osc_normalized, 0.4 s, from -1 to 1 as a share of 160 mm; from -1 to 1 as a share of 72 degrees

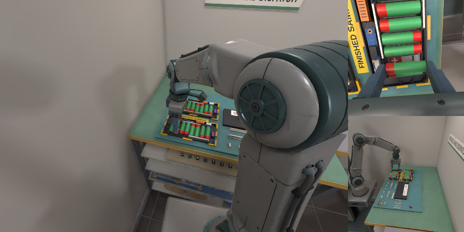R 411 225 60, -8 0 -100, -99 8 8, 64. Base. Camera 3 165 515, 69 13 -72, 18 -98 0

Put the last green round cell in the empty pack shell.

[0.007, 0.001, -0.036, 0.006, 0.008, 0.000, 0.00, 0.000, 0.000, 0.000]
